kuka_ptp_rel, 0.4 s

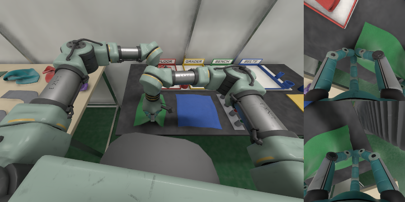R joints 85 7 -90 111 -126 110 119, 355 45 913, -8 -1 -100, -62 78 5, 0, tips 0 -9 145, 4 1 142, -5 6 143. L joints 94 18 -101 82 -119 95 -76, 573 76 914, 8 2 -100, -36 -93 -4, 2, tips 0 11 145, 6 -4 143, -5 -6 142. Torso joints 354. Base. Head 8 52. Camera 101 11 1381, 61 9 -79, 14 -99 0

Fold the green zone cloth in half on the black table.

R: PTP_REL {A1 2.18, A2 1.78, A3 1.59, A4 1.41, A5 2.04, A6 1.37, A7 -0.98}
L: PTP_REL {A1 2.02, A2 -1.64, A3 0.35, A4 -1.55, A5 1.35, A6 1.70, A7 -1.00}
L: GRIP(0.0)
